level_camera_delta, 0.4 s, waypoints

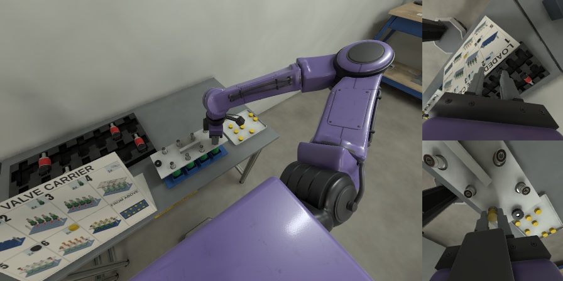R 16 523 360, 0 100 0, -2 0 100, 23. L -576 338 45, 0 100 0, -92 0 39, 36. Base. Head -33 56. Camera 668, 0 83 56, 100 0 0

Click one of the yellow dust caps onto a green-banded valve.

R501496501500500500515 L500500500
